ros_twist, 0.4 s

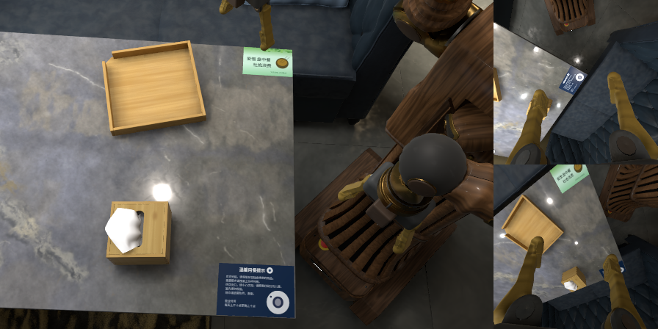R 311 -458 347, -1 0 -100, 0 100 0, 100. L 429 -40 358, 0 0 -100, 0 100 0, 100. Camera 743 -56 1024, -31 -25 -92, -73 68 6

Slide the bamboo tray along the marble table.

right_twist: {linear: {x: 0.028, y: -0.014, z: -0.034}, angular: {x: 0.00, y: -0.08, z: -0.11}}
right_gripper: {position: 0.057}
left_twist: {linear: {x: 0.000, y: 0.001, z: -0.001}, angular: {x: 0.00, y: 0.00, z: 0.00}}
left_gripper: {position: 0.100}
